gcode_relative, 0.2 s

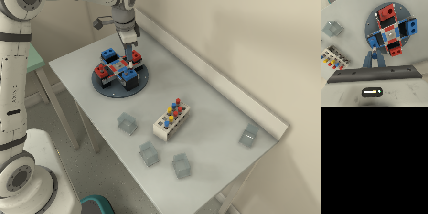R 533 267 174, 0 0 -100, 20 98 0, 14. Base. Camera 230 -432 818, 33 52 -79, 85 -53 1

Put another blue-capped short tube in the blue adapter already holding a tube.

G91 G1 X-1.8 Y0.6 Z-7.5 A0.0 B0.0 C0.0 S8.3
